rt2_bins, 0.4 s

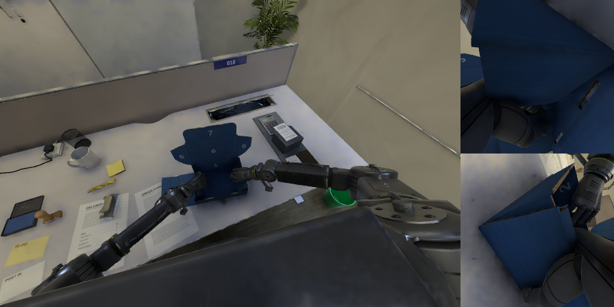R 423 -138 759, 46 1 -89, 1 100 2, 32, tips 10 20 103, 19 65 106, 2 65 104, -11 62 102, -23 59 91. L 452 60 764, 69 10 -72, -13 99 1, 0, tips 11 -33 103, 18 -43 106, 3 -43 104, -11 -41 102, -23 -42 91. Base. Camera 116 -17 1459, 54 -13 -83, -23 -97 0

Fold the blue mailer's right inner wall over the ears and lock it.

0 128 128 124 128 128 128 202 128 128 128 128 128 128 128 128 128 128 128 128 128 129 128 128 128 128 128 128 128 255 128 128 128 128 128 128 128 128 128 128 128 128 128 128 128 128 128 128
